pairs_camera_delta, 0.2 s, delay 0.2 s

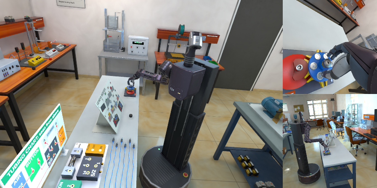R -111 -95 1712, -9 86 51, -77 -38 51, 42, tips 10 13 104, 20 68 105, 4 67 105, -8 34 56, -18 33 50. Base. Camera 868, 9 -86 -51

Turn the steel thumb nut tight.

position x=-1 y=+1 z=+0 rotation rx=+0.0 ry=+0.0 rz=-0.1 grip=-7 thumb thumb_x=+2 thumb_y=+2 thumb_z=+0 index index_x=+0 index_y=-5 index_z=+0 middle middle_x=+0 middle_y=-4 middle_z=+0 ring ring_x=+0 ring_y=+0 ring_z=+0 little little_x=+0 little_y=+0 little_z=+0 | base forward=+0 left=+0 turn_left=+0.0
